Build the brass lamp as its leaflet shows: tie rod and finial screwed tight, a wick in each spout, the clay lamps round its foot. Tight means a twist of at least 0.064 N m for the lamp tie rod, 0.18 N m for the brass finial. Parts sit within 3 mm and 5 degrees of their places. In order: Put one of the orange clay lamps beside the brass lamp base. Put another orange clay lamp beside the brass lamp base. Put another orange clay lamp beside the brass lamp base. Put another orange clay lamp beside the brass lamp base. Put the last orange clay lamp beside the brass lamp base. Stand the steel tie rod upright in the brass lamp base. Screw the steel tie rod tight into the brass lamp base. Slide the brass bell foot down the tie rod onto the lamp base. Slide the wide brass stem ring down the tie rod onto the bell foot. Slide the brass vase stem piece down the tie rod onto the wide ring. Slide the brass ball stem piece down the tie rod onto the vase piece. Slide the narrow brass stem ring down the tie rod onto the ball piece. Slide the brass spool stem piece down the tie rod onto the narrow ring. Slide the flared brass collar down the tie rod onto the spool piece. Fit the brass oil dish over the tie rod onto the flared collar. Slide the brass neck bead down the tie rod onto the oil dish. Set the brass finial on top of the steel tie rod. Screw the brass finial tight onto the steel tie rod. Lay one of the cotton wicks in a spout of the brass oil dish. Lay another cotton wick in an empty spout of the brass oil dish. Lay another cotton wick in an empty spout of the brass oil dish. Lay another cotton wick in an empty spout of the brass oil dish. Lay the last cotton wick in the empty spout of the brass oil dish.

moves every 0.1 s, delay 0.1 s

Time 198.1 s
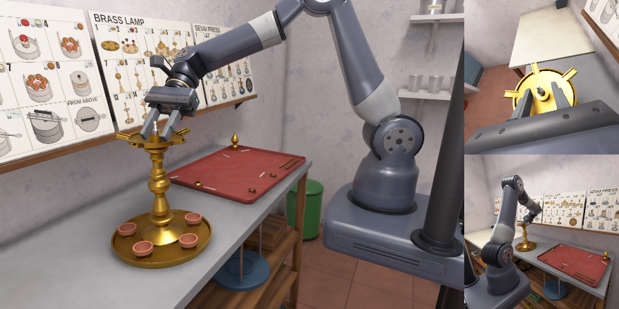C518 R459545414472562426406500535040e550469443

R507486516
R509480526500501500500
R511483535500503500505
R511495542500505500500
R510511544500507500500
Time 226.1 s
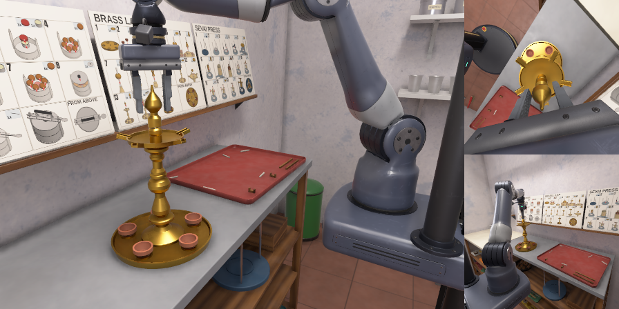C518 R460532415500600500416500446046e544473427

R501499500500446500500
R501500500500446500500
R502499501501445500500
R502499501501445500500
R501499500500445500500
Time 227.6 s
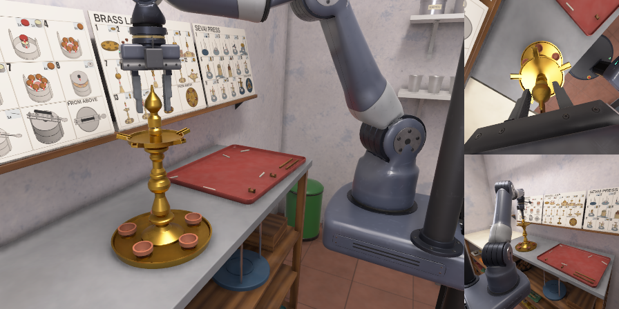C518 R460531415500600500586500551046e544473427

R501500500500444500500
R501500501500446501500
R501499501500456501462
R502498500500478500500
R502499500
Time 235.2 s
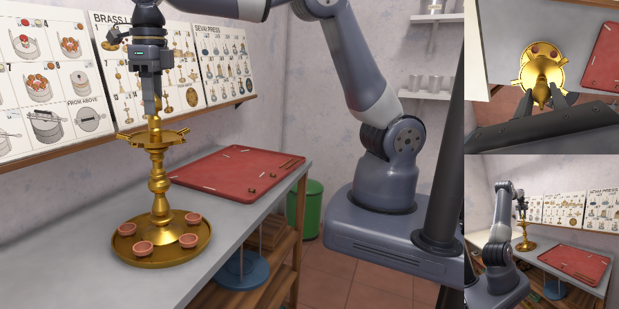C518 R460532415500600500510500599035e544473427

R502499500499545500500
R502499500499557500500
R501499500499560501500
R501499500499560501500
R501499500499559501500
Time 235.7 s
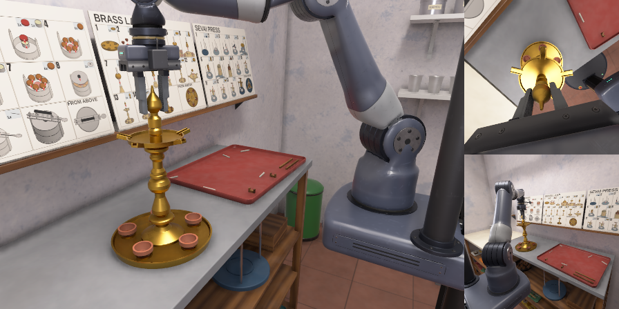C518 R460532415500600501584499555035e544473427

R501499500499560501500
R501499500499559501500
R501499500499559501500
R501499501500560501500
R501499501500559500500
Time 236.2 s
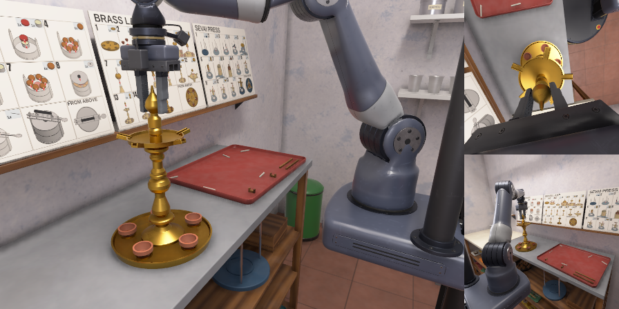C518 R460532415500600500586500448035e544473427

R501499501500560500500
R502499500500559500500
R502499500500560500500
R502499500499560500500
R501499500499560500500
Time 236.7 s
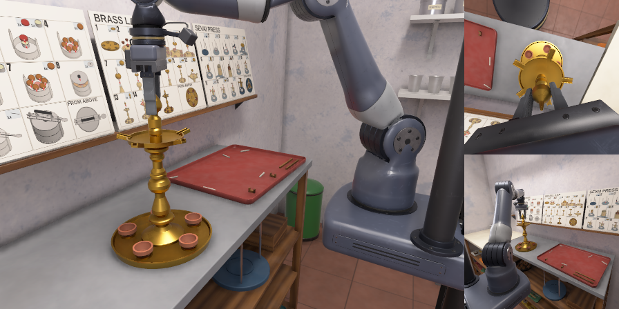C518 R460532415500600500491500400035e544473427

R501499500499559500500
R502499500499560500500
R502499500499559501500
R501499500499560501500
R501499500499558501500
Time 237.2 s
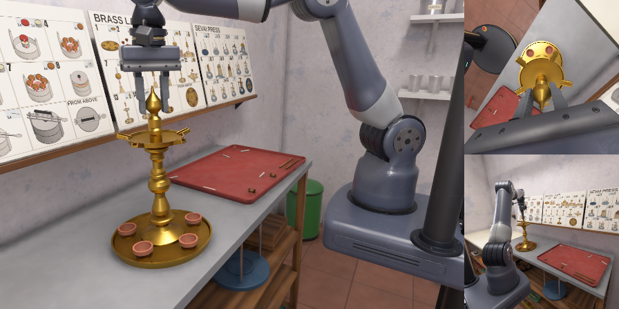C518 R460532415500600500406501466035e544473427

R501499500499559501500
R501499500500559501500
R501499501500559500500
R501499501500560500500
R502499500500556500500
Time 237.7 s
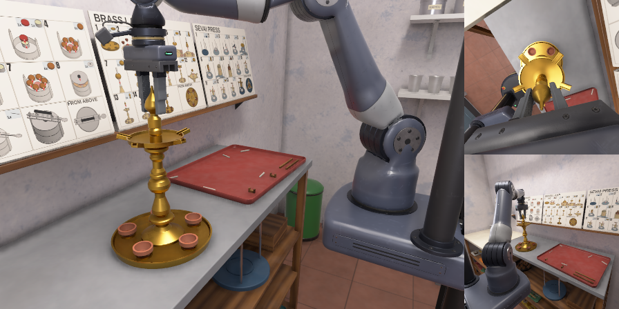C518 R460532415500600500428500569035e544473427

R502499500500537500500
R501499500500513500500
R501499500500503500500
hold
hold
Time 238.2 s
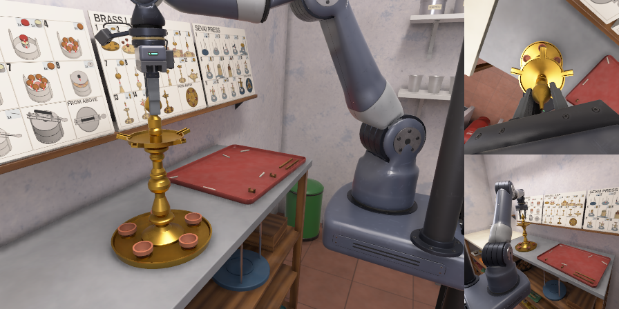C518 R460532415500600500465500594035e544473427

R502499501500500500515
R502499501500500500511
hold
R501499501
R501499501500497501500
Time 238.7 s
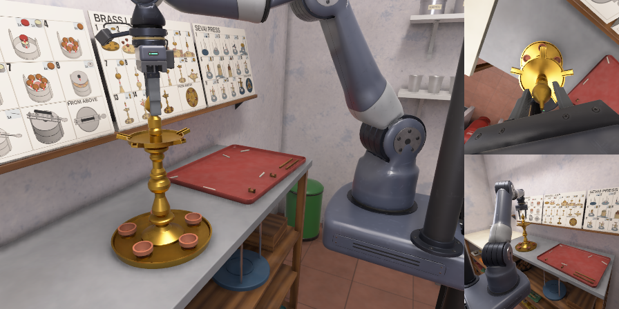C518 R460532415500600500465500594046e544473427

R501499500500477501500
R502499500500454500500
R501499500500444500500
R501499501500441500500
R501499501500441500500
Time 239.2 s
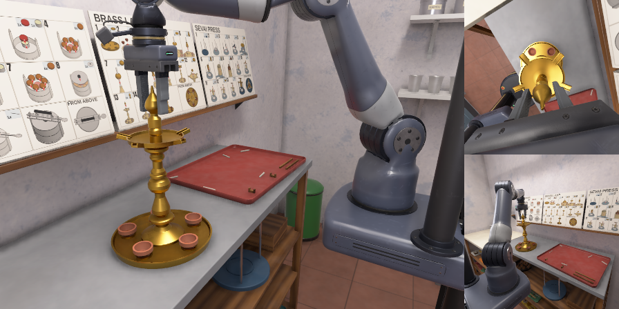C518 R460532415500600500414500550046e544473427

R501499501501441500500
R501499501501440500500
R502499500500440500500
R502500500500441500500
R501499501500441500500
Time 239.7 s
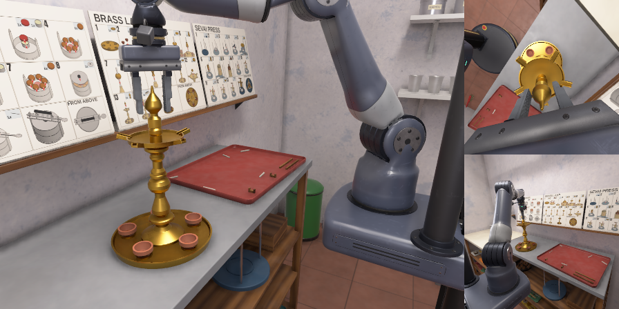C518 R460532415500600500417500444046e544473427

R501499501500442500500
R501499501500440500500
R501499500500440500500
R501499500501440500500
R501500500501440501500
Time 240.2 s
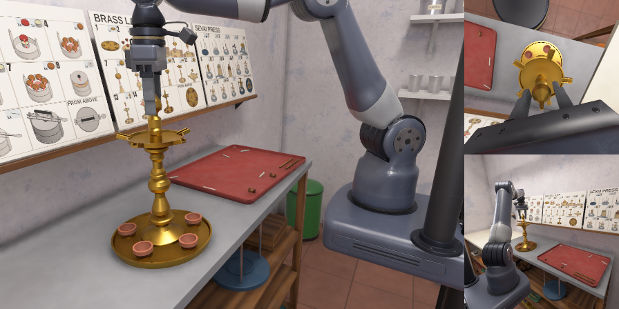C518 R460532415500600500524500403046e544473427

R502499500500440501500
R502499501500440500500
R501499501501441500500
R501500501501441500500
R501499500500440500500
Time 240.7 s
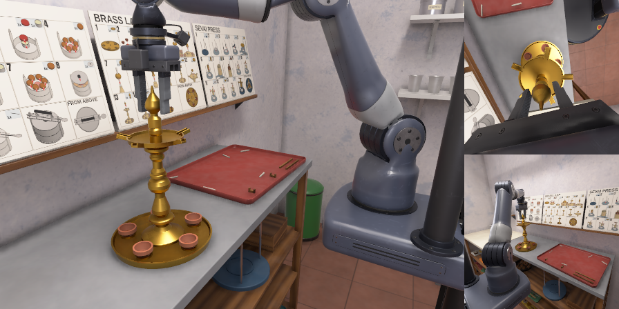C518 R460532415500600500595500469046e544473427

R501499501500441500500
R501499501500440500500
R502499501501441500500
R501499500501442501500
R501499500500441501500
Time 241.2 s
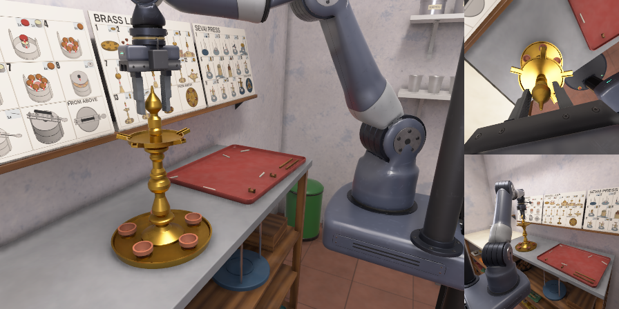C518 R460532415500600500561500579046e544473427

R501499501500443500462
R501499501500463500500
R501499500500487500500
hold
R502499500500503500500
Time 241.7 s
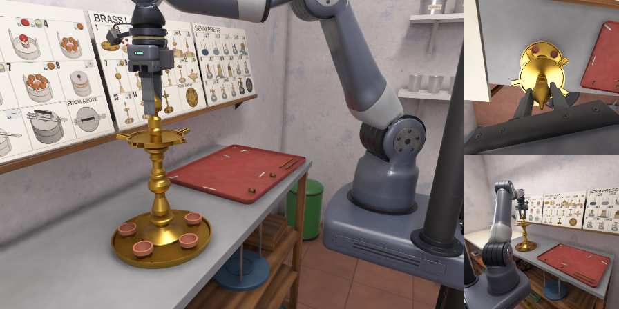C518 R460532415500600500509500600035e544473427

R502499500500522500500
R501499501500545500500
R501499501499557500500
R502499500499559500500
R502499500499558500500
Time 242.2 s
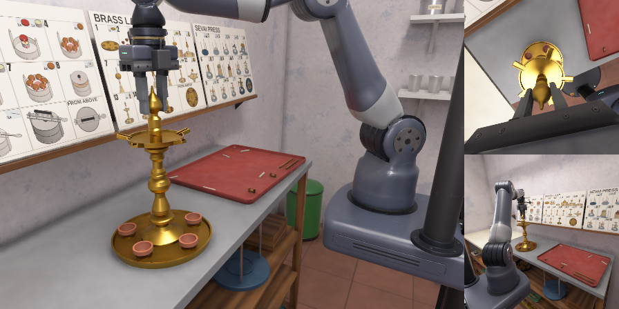C518 R460532415500600500578500563035e544473427

R501499500499559500500
R501499500500560500500
R501499500500560501500
R502499500500560501500
R501499500499559501500
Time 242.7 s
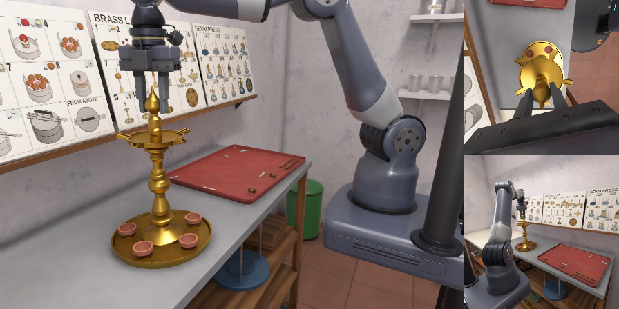C518 R460532415500600500591500459035e544473427

R501499500499560501500
R501500501500559500500
R501499501500559500500
R502499500500560500500
R502499500499559500500
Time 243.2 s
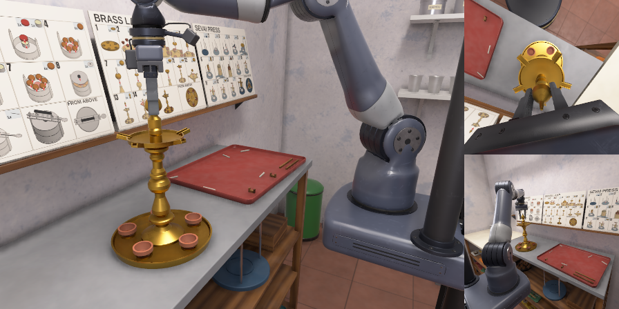C518 R460532415500600500502500400035e544473427

R501499501499560500500
R501499500499559500500
R501499500499560501500
R501499500499559501500
R501499500499560501500
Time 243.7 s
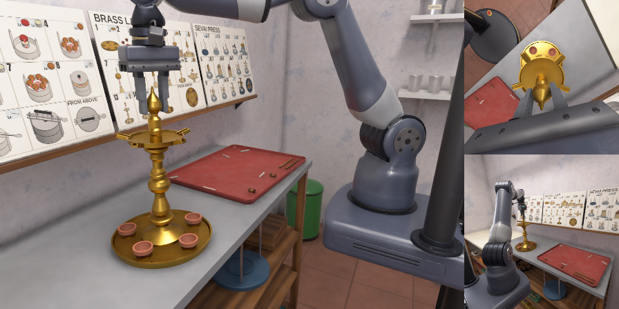C518 R460532415500600501411501455035e544473427

R501499500499560501500
R501499500499560501500
R501499501499559501500
R501499501500558501500
R501499500500559501500
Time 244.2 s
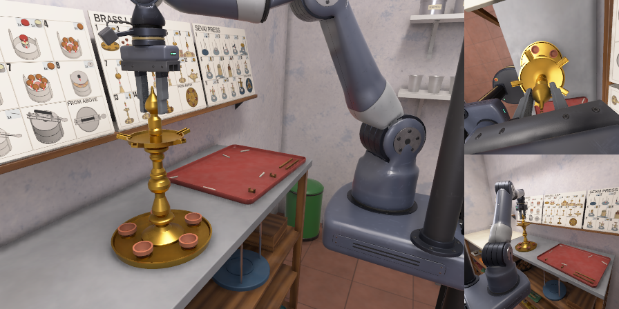C518 R460532415501600500415501552035e544473427

R501500500500557500500
R502499501500538500500
hold
R501499500500502500500
hold
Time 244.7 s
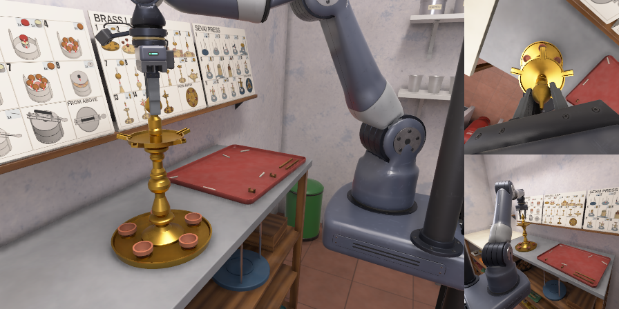C518 R460532415500600500465500594035e544473427

hold
R502499501500500500514
R502499501500500500511
hold
hold
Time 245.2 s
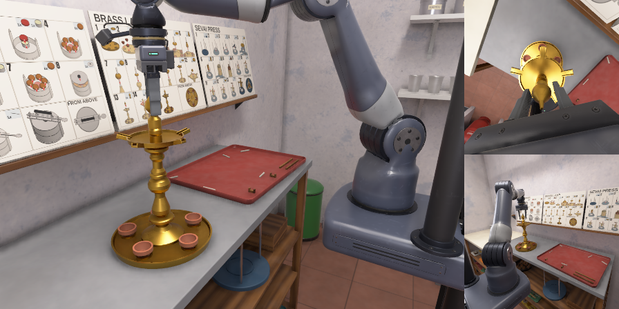C518 R460532415500600500465500594046e544473427

R501500500500497501500
R501500500500477501500
R501499500500455500500
R501499501500443500500
R501499501501441500500
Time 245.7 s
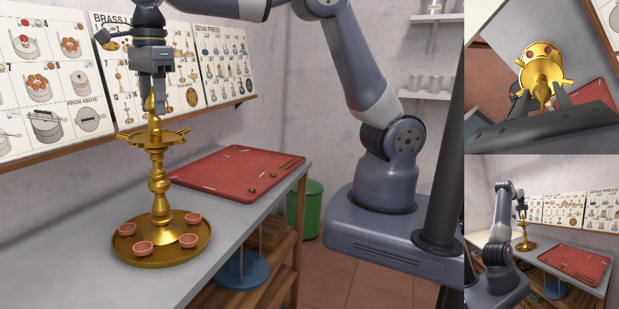C518 R460532415500600500428500569046e544473427

R502499501501440500500
R502499500500440500500
R501499501500441500500
R501499501500441500500
R501500500500441500500
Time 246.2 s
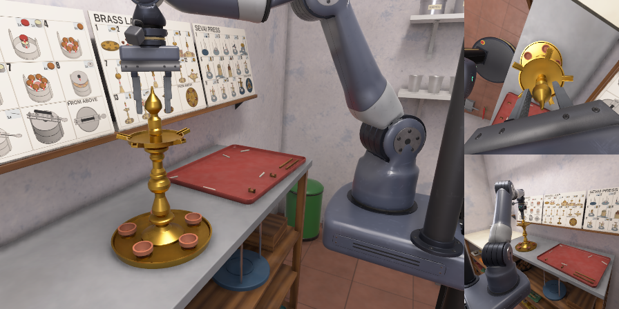C518 R460532415500600500411500454046e544473427

R501499500500442500500
R501499501501440500500
R501499501501440500500
R502499500500442500500
R501499500500441500500
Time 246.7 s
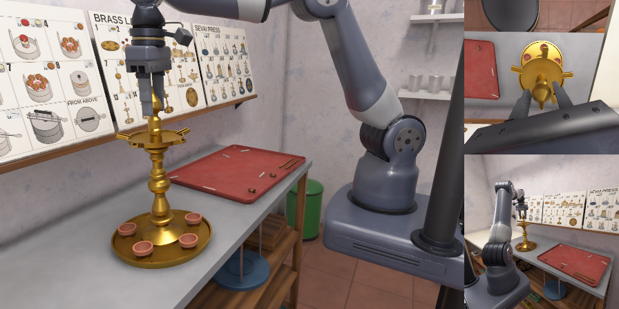C518 R460532415500600500503500400046e544473427

R501499501500441500500
R501500501500441500500
R501499501500441501500
R501499500500441501500
R502499500501441500500
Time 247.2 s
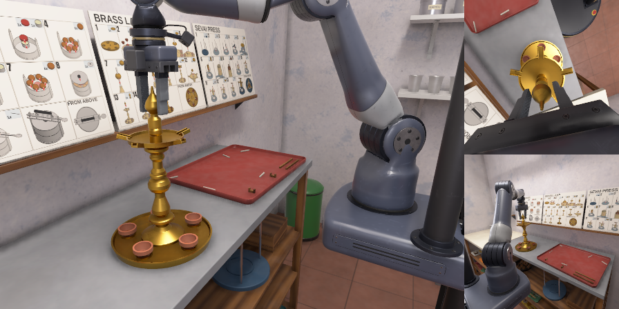C518 R460532415500600500591500458046e544473428

R502499500501440500500
R501499501500440500500
R501499501500441500500
R501500501500440500500
R501499500500442501500
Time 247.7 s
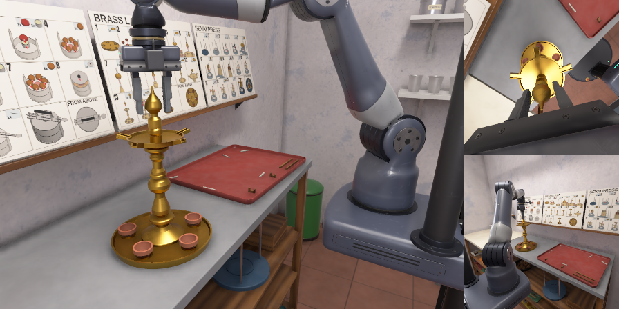C518 R460532415501600500583500555046e544473428

R501499500500441501500
R502499500501443501462
R502499501501464500500
R501499501500487500500
hold
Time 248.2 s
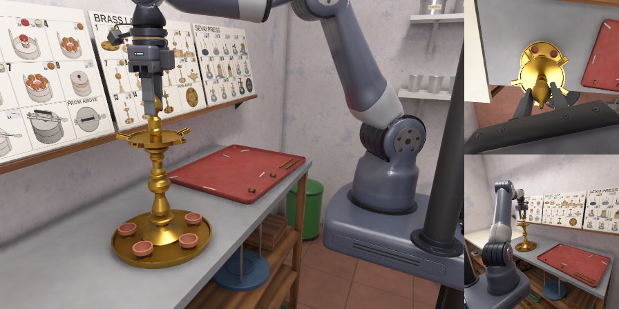C518 R460532415500600500509500600035e544473427

R501500500500503500500
R501500500499523500500
R501500501499546500500
R501500500499557500500
R501500501499559500500
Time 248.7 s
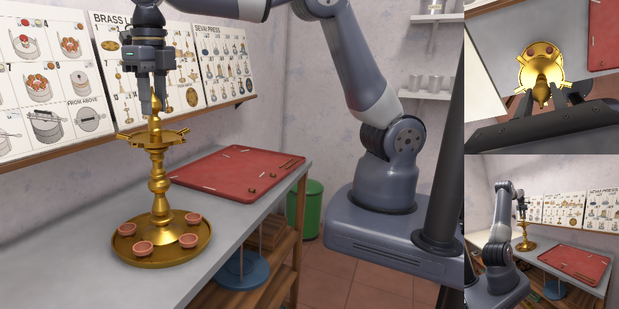C518 R460532415500600500552499585035e544473427

R501500501499560501500
R501500501500559501500
R501500501500560500500
R501500501499560500500
R501500501499560501500
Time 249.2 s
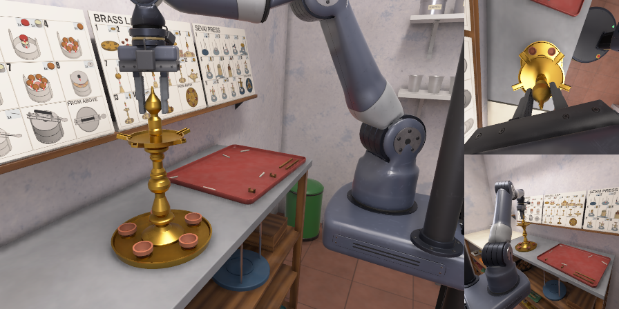C518 R460532415500600500598500479035e544473427

R501500501500560500500
R502500501500559500500
R502500501500559500500
R502500501500559500500
R502500501499559500500
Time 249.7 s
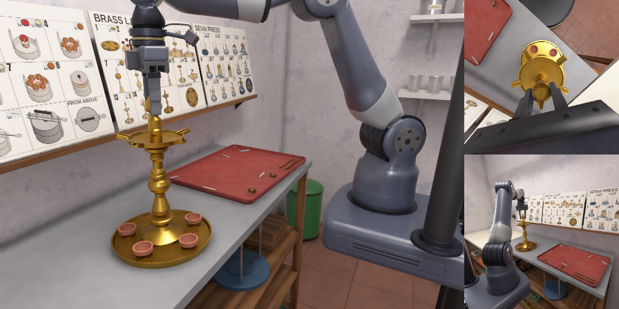C518 R459532415500600500535500406035e544473427

R502500501499561500500
R502500500499559500500
R502500500499558500500
R502500500499558500500
R502500500499559500500
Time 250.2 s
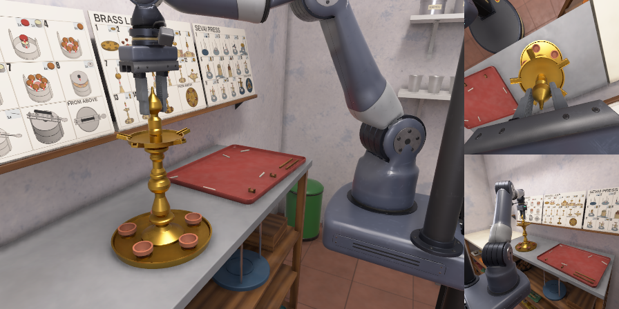C518 R460532415500600501431501428035e544473427

R502500500499560501500
R502500499499560501500
R501500499499559501500
R501500499499559501500
R501500500499560501500
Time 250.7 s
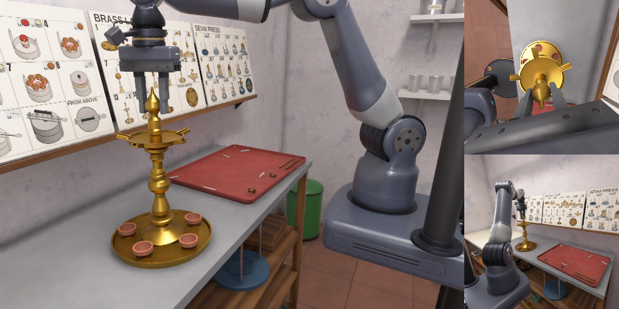C518 R460532415501600500405500532035e544473427

R501500500500559501500
R501500500500557500500
R501500500500537500500
R501500500500514500500
hold
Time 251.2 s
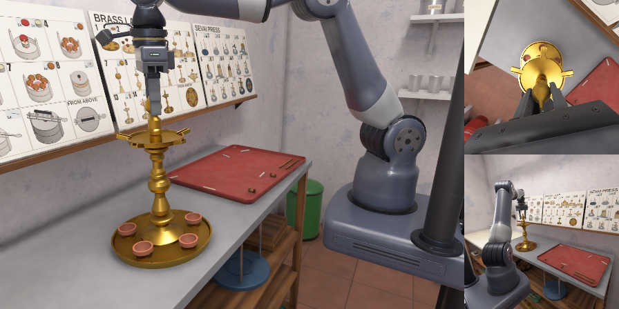C518 R460532415500600500464500593035e544473427

hold
R501500500500501500514
R501500500500501500511
hold
hold
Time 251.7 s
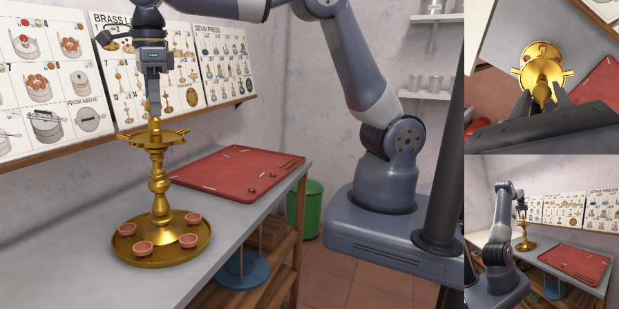C518 R460533415500600500465500594046e544473427

R501498501500489500500
R501498501500466500500
R501499501500450501500
R501499501500443501500
R502499500500443500500
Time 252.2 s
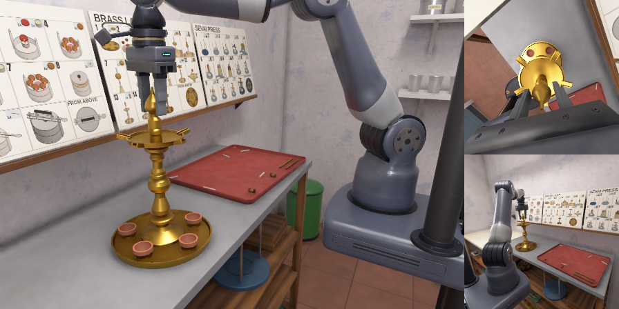C518 R460532415500600500421500561046e544473427

R501500500500444500500
R501500500500442500500
R501499501501442500500
R501499501501453500462
R502499501500476500500
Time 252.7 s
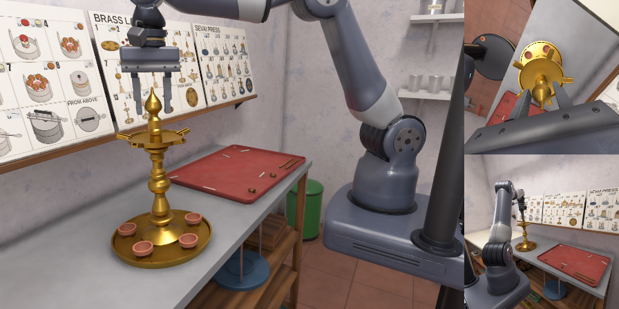C518 R460532415500600500411500455042e544473427

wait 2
R501499500500500500500
hold
R502499500500505500500
R502499501500516500500
R501499501500519500500
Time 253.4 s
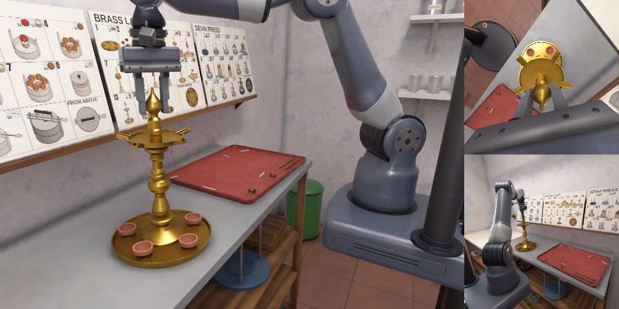C518 R460533415500600500412500452035e544473427

R501499500500511500500
hold
hold
hold
hold
R502499501500513500500
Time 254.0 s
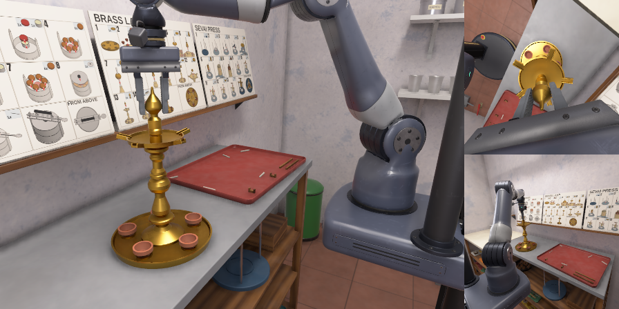C518 R460533415500600500405500468035e544473427

R502499501500522500500
R501499501500516500500
hold
hold
hold
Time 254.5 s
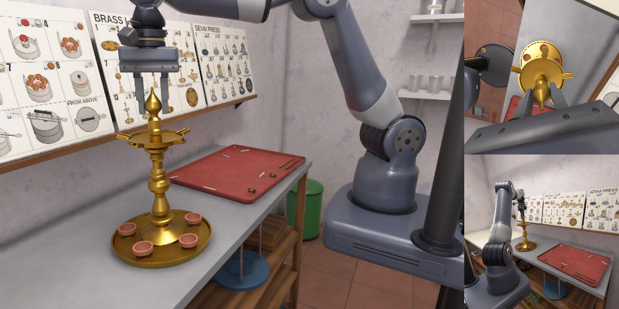C518 R460533415500600500401500488035e544473427

hold
R502499500500501500515
hold
hold
R501499501
R501495501
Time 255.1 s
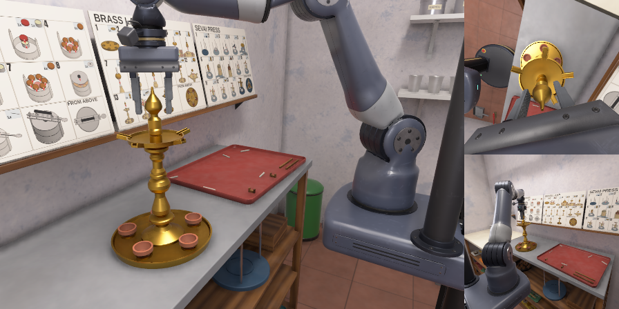C518 R460532415500600500401500489050e544473427

R501487501
R502476504499501500500
R505465510498502500500
R510472521497505500500
R515495534496508500500
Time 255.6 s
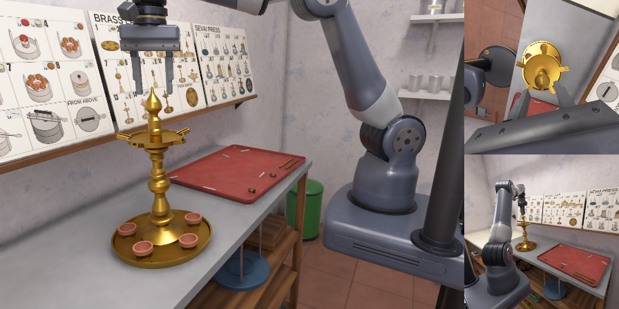C518 R461521418500600498400500491050e544473428

R518514545494510500484
R520522551493512500500
R520524552493512500500
R520525552493512501500
R520525552493512501500
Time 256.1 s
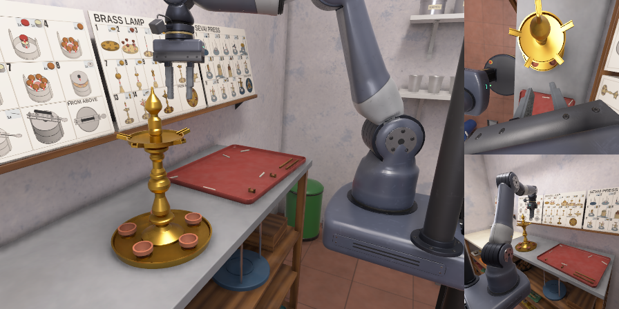C518 R471532446498599485401500514034e557465441

R520524553493513502500
R520524552493512502500
R520525553493512502500
R519525553494512502500
R520525554494512503500
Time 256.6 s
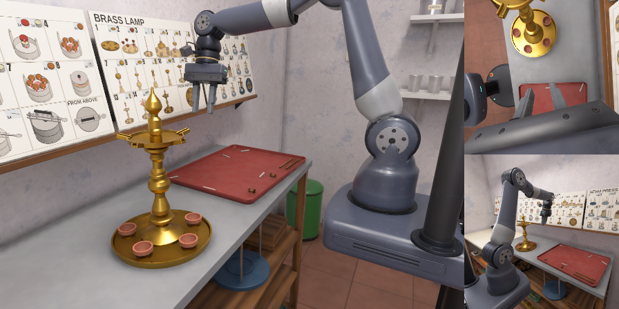C518 R481544472490596474406500535034e561465451

R519524552494512503500
R519525553494512503500
R519526553494512503500
R519525553495512504500
R518524554495513505500
